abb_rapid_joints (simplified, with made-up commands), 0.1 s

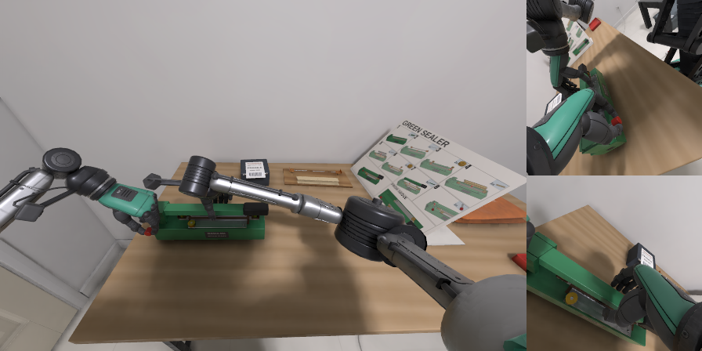R joints 72 13 -70 95 28 -98 77, 532 39 99, -1 0 -100, 98 -18 -1, 45, tips 15 17 124, 21 77 125, 4 76 126, -12 76 122, -27 79 109. L joints 53 47 -35 91 95 -95 -68, 484 210 98, 0 1 -100, 17 98 1, 4, tips 15 -34 124, 16 -61 125, 7 -44 66, -10 -41 58, -22 -41 53. Torso joints 230. Base. Head -12 29. Camera 152 -18 495, 78 -18 -60, -20 -98 3
T_ROB_R: MoveAbsJ [71.5,12.9,-70.1,95.0,27.8,-98.2,76.9], v10, fine, tool0;
T_ROB_R: g_MoveTo 44.5;
T_ROB_R: Set_thumb [15.1,17.0,124.1];
T_ROB_R: Set_index [20.6,76.7,125.1];
T_ROB_R: Set_middle [3.6,76.4,125.6];
T_ROB_R: Set_ring [-12.3,76.4,121.6];
T_ROB_R: Set_little [-27.1,79.1,108.8];
T_ROB_L: MoveAbsJ [52.9,46.5,-35.0,91.3,94.8,-94.7,-67.8], v10, fine, tool0;
T_ROB_L: g_MoveTo 3.9;
T_ROB_L: Set_thumb [15.3,-33.9,123.9];
T_ROB_L: Set_index [15.6,-61.4,124.8];
T_ROB_L: Set_middle [6.7,-44.2,65.7];
T_ROB_L: Set_ring [-9.8,-40.7,58.1];
T_ROB_L: Set_little [-21.6,-40.9,52.7];
Set_torso [230.2];
Set_base [0.0,0.0,0.0];
Set_head [-11.7,28.8];

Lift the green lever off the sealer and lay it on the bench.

T_ROB_R: MoveAbsJ [71.5,12.9,-70.2,94.9,27.7,-98.1,76.9], v10, fine, tool0;
T_ROB_R: g_MoveTo 44.6;
T_ROB_R: Set_thumb [15.1,16.6,124.0];
T_ROB_R: Set_index [20.6,76.9,125.1];
T_ROB_R: Set_ring [-12.2,76.5,121.6];
T_ROB_L: MoveAbsJ [51.5,49.3,-35.3,94.3,96.6,-93.4,-67.1], v150, fine, tool0;
T_ROB_L: g_MoveTo 0.0;
T_ROB_L: Set_thumb [16.3,-44.3,120.8];
T_ROB_L: Set_index [16.5,-51.2,121.9];
T_ROB_L: Set_middle [6.7,-44.1,63.7];
T_ROB_L: Set_ring [-9.9,-41.0,57.5];
T_ROB_L: Set_little [-21.5,-41.4,51.3];
